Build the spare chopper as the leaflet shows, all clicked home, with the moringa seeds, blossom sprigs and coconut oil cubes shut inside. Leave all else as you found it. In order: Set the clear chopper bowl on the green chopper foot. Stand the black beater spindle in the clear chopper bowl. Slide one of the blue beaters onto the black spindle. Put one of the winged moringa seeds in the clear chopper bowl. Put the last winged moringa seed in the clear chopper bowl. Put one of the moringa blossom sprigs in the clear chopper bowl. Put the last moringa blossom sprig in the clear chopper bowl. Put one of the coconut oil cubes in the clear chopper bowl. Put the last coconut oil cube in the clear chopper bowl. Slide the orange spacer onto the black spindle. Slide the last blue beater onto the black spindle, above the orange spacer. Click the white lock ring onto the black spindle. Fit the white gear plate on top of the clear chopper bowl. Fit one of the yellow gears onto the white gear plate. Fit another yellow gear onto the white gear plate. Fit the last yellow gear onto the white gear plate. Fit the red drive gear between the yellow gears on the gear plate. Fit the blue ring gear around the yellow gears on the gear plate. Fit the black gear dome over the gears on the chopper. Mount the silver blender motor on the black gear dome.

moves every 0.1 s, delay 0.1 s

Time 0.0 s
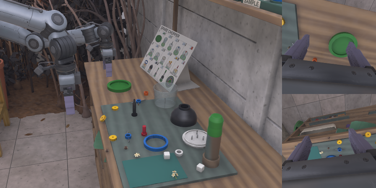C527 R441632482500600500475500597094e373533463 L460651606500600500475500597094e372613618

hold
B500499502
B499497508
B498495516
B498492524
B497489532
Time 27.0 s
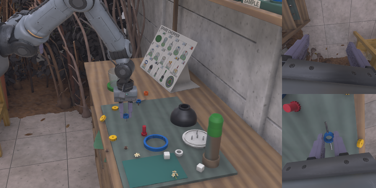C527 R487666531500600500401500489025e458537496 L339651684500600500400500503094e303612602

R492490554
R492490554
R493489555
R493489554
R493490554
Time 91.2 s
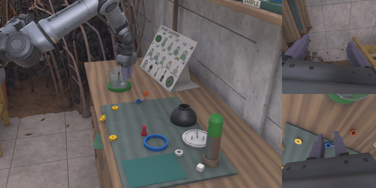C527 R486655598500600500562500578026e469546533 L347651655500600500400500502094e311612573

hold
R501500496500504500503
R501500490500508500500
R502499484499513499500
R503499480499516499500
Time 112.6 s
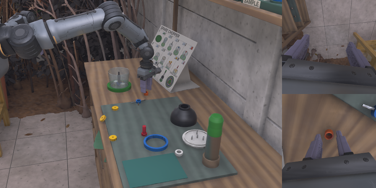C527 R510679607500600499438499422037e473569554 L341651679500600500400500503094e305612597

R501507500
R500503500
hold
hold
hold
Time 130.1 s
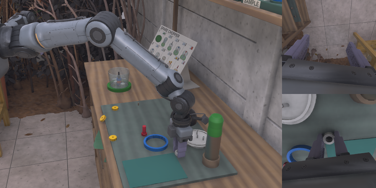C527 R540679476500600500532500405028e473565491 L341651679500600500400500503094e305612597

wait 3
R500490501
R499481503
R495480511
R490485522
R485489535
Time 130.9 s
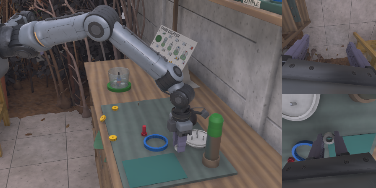C527 R539672478500600500532500405028e472559492 L341651679500600500400500503094e305612597

R482491544e492478503
R479493549
R479493549
R479493549
R479493549
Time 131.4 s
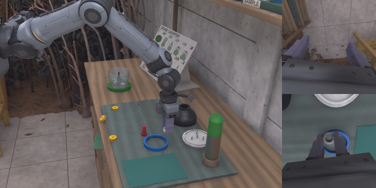C527 R529667502500600500532500405028e468547495 L341651679500600500400500503094e305612597

R479493549
R479494549
R479494549
R479493549
R480493548
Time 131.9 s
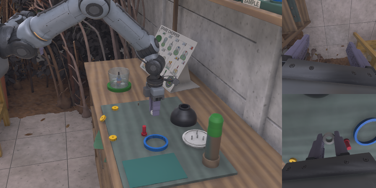C527 R516663531500600500532500405028e467542500 L341651679500600500400500503094e305612597

R479493549
R479493549e507507511
R479493549
R480494549
R479494549500500500500
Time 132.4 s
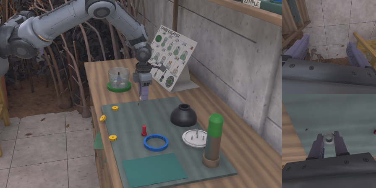C527 R504659558500600500532500405028e471546508 L341651679500600500400500503094e305612597

R479493549
R479493549
R479493549
R480493549
R482494543
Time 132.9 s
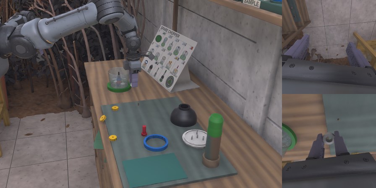C527 R494656583500600500532500405028e476554518 L341651679500600500400500503094e305612597

R485495537e504517526
R486495535e498502529
R486494536e491485535
R485495538e486478539
R483497542
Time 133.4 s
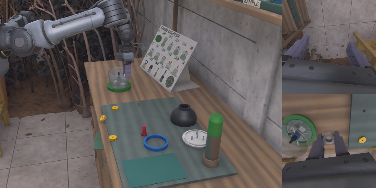C527 R484652606500600499532499405028e474555540 L341651679500600500400500503094e305612597

R480499545
R480500544
R483503538
R488507527
R494511515
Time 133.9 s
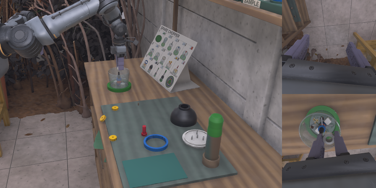C527 R475653627500600499532499405028e465552559 L341651679500600500400500503094e305612597

R498509507
R500504502
hold
hold
hold
R500508500
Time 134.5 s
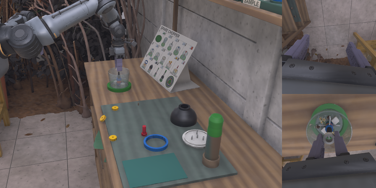C527 R473656631500600500532500405028e463553563 L341651679500600500400500503094e305612597

R500516500
R500520499
R500520500
R500517500
R500511500
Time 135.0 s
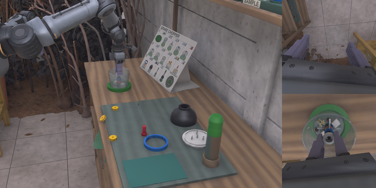C527 R473664631500600500532500405028e463557565 L341651679500600500400500503094e305612597

R500505500
R500502500
hold
R500500500
R500500500
R500502500
R500504499
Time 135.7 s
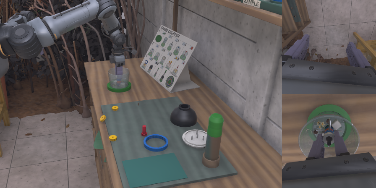C527 R473667631500600500532500405028e464559566 L341651679500600500400500503094e305612597

R500506498
R499508497
R499508497
hold
hold
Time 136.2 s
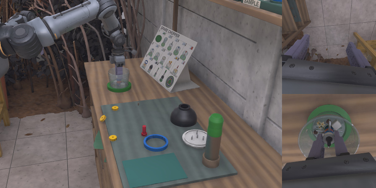C527 R473667631500600500532500405028e464559566 L341651679500600500400500503094e305612597

R499505499
R499503499
R500501500
R500501500500500500510
R500500500500500500509
hold
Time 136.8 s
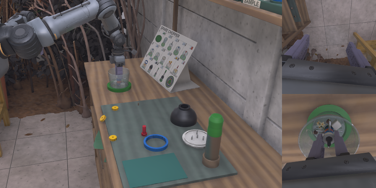C527 R473667631500600500532500405028e463559566 L341651679500600500400500503094e305612597

hold
hold
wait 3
R500490500
R500478500
R501470499
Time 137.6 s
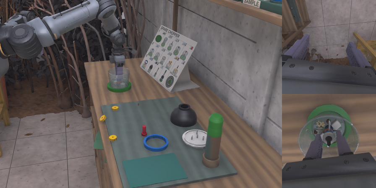C527 R473664631500600500532500405037e463556565 L341651679500600500400500503094e305612597

R503470495500500500480
R509478485500501500500
R517489475499502500500
R524496464499502500500
R528499457500502500500e522511457
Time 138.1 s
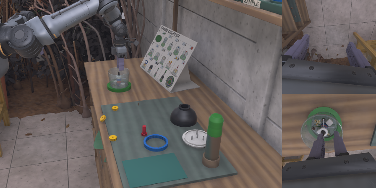C527 R477653625500600500530500405019e466552557 L341651679500600500400500503094e305612597

R530501454500502500500e521514453
R529502454500502500500e516513456
R529502455500502500500e510506461
R529502455499502500500e505500465
R530501455499503499500e500492468
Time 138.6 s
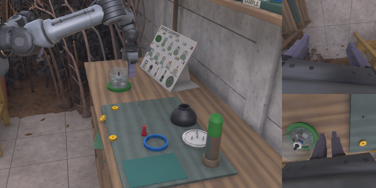C527 R495654598500600500526500404017e476557529 L341651679500600500400500503094e305612597

R530502454
R530502454500502500500
R530501454500503500500
R530501454499503500500
R530502454499502500500
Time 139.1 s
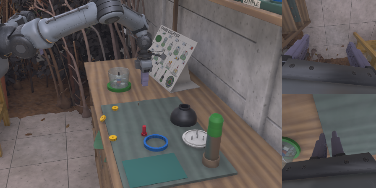C527 R511654573500600500522500402017e474551515 L341651679500600500400500503094e305612597

R530502454500502500500
R530501454500503500500
R530501455
R530501455500502499500
R530502455500503499500
